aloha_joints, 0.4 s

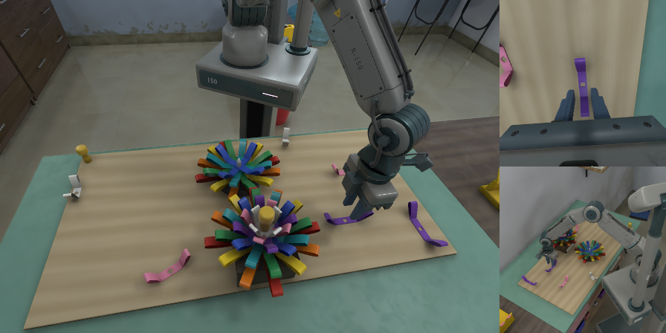R joints -33 54 21 83 -23 47 -60, 472 429 63, 0 0 -100, 85 52 0, 26. Torso joints 592. Base. Camera 866 318 545, -64 -22 -74, -36 93 4
[-0.573, 0.937, 0.366, 1.456, -0.398, 0.823, -1.047, 0.24, 0.592, 0.000, 0.000, 0.000]

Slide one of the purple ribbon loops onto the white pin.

[-0.583, 0.991, 0.348, 1.449, -0.414, 0.775, -1.036, 0.24, 0.593, 0.000, 0.000, 0.000]
